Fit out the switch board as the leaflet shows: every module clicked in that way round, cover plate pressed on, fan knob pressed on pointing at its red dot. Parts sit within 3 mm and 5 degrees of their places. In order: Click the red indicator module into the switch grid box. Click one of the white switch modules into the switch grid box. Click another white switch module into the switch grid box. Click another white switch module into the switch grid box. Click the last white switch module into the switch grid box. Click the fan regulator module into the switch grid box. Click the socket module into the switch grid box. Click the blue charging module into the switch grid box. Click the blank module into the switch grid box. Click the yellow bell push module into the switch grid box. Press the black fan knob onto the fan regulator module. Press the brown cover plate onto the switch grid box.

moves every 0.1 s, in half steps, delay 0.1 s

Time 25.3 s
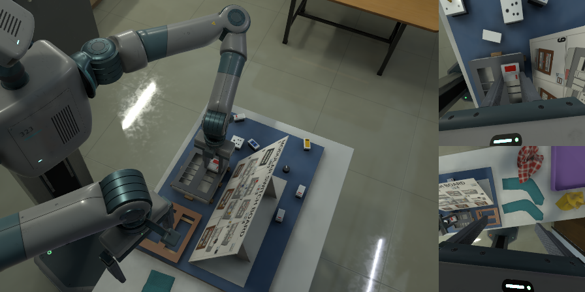C556 R468714326500600500435500424128e388660302 L506816440500600500591500458044e517719519

L496496500500500500516
hold
hold
L498498500
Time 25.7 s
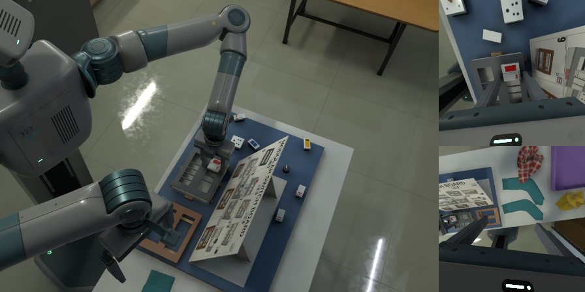C556 R468714326500600500435500424128e387660302 L505816440500600500591500458060e517719519

L500490504
L502476510500498500500
L507464522500482500500
L513460540500456500500
L519466555500428500500
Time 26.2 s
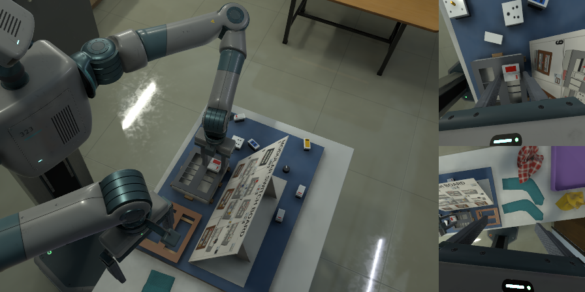C556 R468714326500600500435500424128e387660302 L506814442500600500591500459060e516719522

L522476565500406500500e460494569
L524484567500392500500
L524488565500386500500
L522492563502384500500
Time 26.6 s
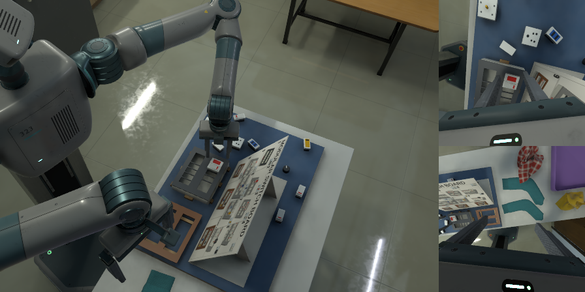C556 R468714326500600500435500424128e387660302 L510809451500600500600500504060e509718533

L522494561502384500500
L520496559502382500500
L520496559500382498500
L518498557500382498500
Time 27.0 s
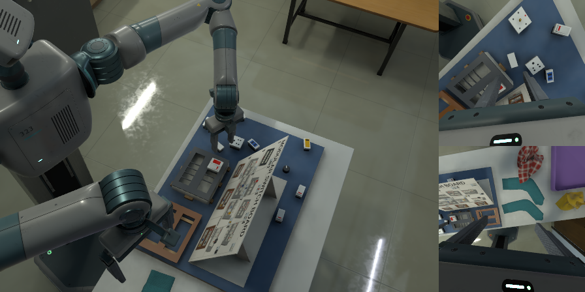C556 R468714326500600500435500424128e387660302 L514808461499600500577501564060e501719542

L520498557500382498500
L519498555500380500500
L519498555500380500500
L521498555500380500500
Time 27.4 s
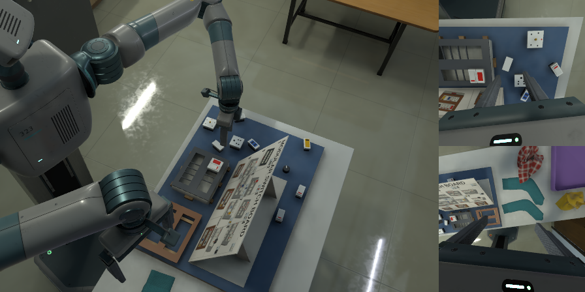C556 R468714326500600500435500424128e387660302 L517808470500600499520501598060e494719550

L520498557502382500500e463506529
L520498557502382500500e463510529
L520498559502382500500
L520498559500382500500
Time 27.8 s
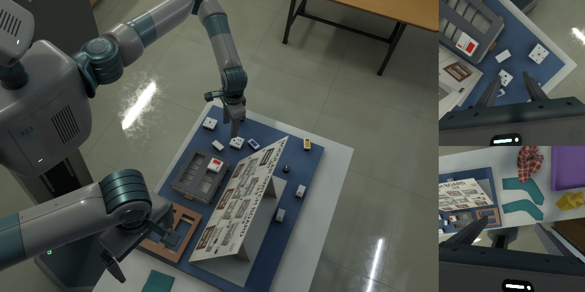C556 R468714326500600500435500424128e388660302 L521808479500600500455500589060e488720555

L520500561500382500500
L522502563500384500500
L522504565500384500500e465506523
L524508569502390500500e467510521
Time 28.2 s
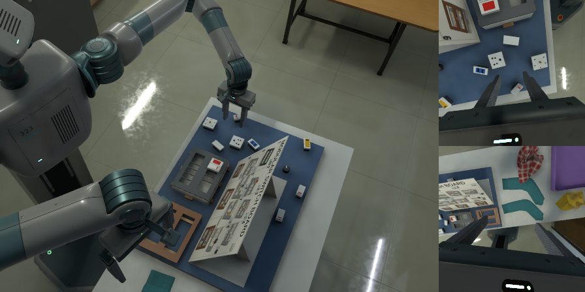C556 R468714326500600500435500424128e388660302 L524809489500600499410500543060e482721560

L524512567502400500500e469514519
L520520561502424500500e478510513
L517528548500452498500e486506508
L511526534
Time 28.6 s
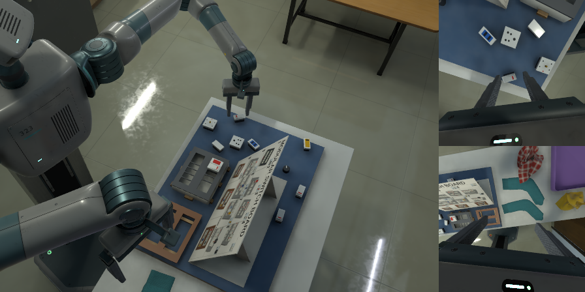C556 R468714326500600500435500424128e388660301 L529811500499600500401499487060e476722563

hold
hold
hold
L498498500
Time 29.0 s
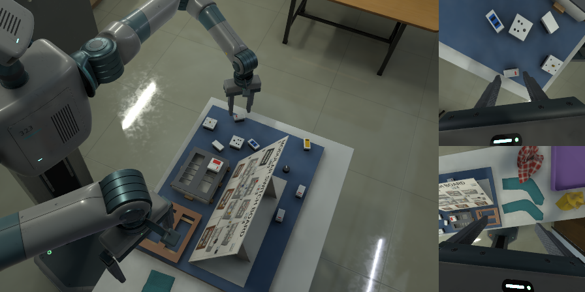C556 R468714326500600500435500424128e388660301 L530814504500600500403500477060e474723564

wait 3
L498512500
L498526500500500500494
L498536500
L498536500
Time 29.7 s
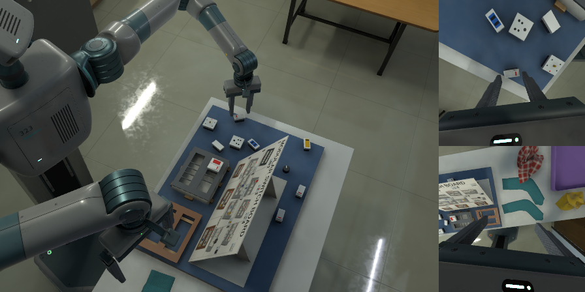C556 R468714326500600500435500424128e388660301 L530816504500600500403500477054e475723564

L498524500
L498512500
L498502500500500500500
L498498500500500500478
